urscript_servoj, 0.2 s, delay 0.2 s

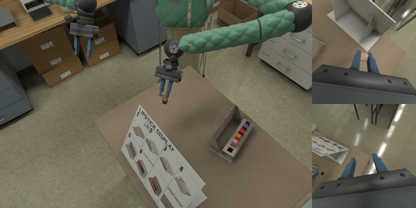R joints 107 69 -88 123 -112 84 64, 736 -383 1254, 63 -11 -77, -18 -98 0, 50. L joints 101 31 -102 113 59 -67 -105, 801 -28 1088, 59 -17 -79, -28 -96 0, 19. Torso joints 695. Base. Camera 1461 97 1931, -58 -15 -80, -14 99 -8
servoj([1.8599, 1.2129, -1.5300, 2.1488, -1.9463, 1.4587, 1.1118]) # right
rq_move(139) # right
servoj([1.7666, 0.5429, -1.7734, 1.9660, 1.0296, -1.1654, -1.8368]) # left
rq_move(211) # left
set_torso([0.695])
set_base([0.000, 0.000, 0.0000])

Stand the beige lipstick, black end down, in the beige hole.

servoj([1.8589, 1.2144, -1.5304, 2.1481, -1.9465, 1.4570, 1.1104]) # right
servoj([1.8186, 0.7073, -1.7698, 1.9775, 1.1385, -1.0938, -2.0538]) # left
rq_move(255) # left
set_base([0.000, 0.000, 0.0002])
